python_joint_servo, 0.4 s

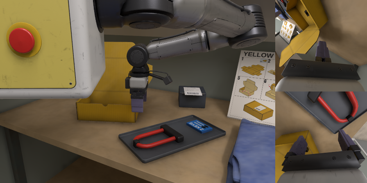R joints 75 55 -104 129 66 -76 -4, 365 -224 115, 1 0 -100, -99 14 -1, 94. L joints 56 20 -44 61 89 -84 -22, 642 110 167, -8 -70 -71, 70 46 -54, 0. Torso joints 392. Base. Camera -416 -222 417, 95 1 -31, 0 -100 -1
right.servo_j([1.307, 0.958, -1.811, 2.244, 1.151, -1.319, -0.070])
right.gripper.move(0.094)
left.servo_j([0.969, 0.351, -0.767, 1.059, 1.548, -1.460, -0.390])
left.gripper.move(0.000)
torso.move(0.392)
base.move(0.000, 0.000, 0.000)

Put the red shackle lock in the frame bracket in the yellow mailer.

right.servo_j([1.293, 1.064, -1.880, 2.322, 1.075, -1.278, -0.391])
